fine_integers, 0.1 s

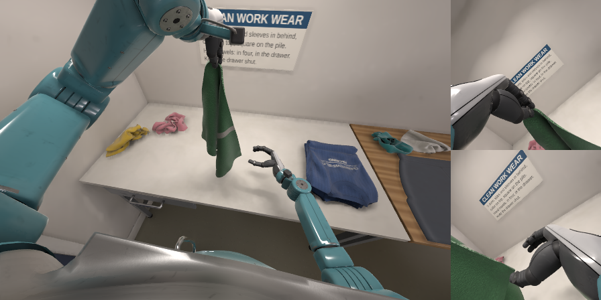R 527 -39 1005, 21 97 -14, 98 -22 0, 60, tips 15 9 124, 21 84 126, 4 84 125. L 504 108 1386, 42 0 -91, -91 1 -42, 0, tips 13 -39 124, 22 -50 126, 5 -48 124. Base. Head 10 50. Camera 100 13 1530, 63 11 -77, 18 -98 0
52695,-3874,100518,-14816,-11900,-12882,5994,1503,944,12447,2128,8447,12580,387,8430,12550,50431,10849,138639,-19695,19954,-4353,0,1296,-3893,12422,2209,-5012,12564,496,-4847,12433,0,0,0,1760,8726

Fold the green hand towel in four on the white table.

52690,-3874,100519,-14843,-11908,-12862,5997,1544,983,12484,2125,8466,12580,383,8442,12549,50424,10849,138660,-19694,19949,-4358,0,2011,-7573,10432,1814,-2504,11203,475,-3776,11830,-1,-4,0,1754,8727
